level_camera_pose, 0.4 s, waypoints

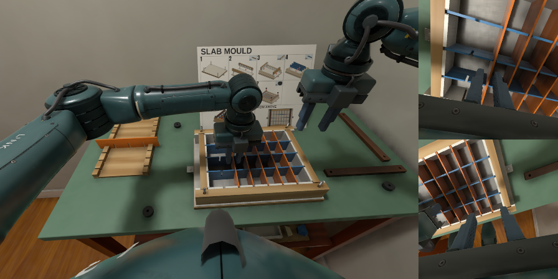R 237 268 307, 0 100 0, 100 0 -5, 41. L 68 396 309, 0 100 0, 100 0 9, 17. Base. Head 3 46. Camera 478, 0 72 70, 100 0 0
R559567327500600500600500495041 L517599327500600500600500509017 B500500500 E500500

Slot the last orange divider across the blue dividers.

R559567327500600500600499495041 L493596336500600499585500552017 E501500
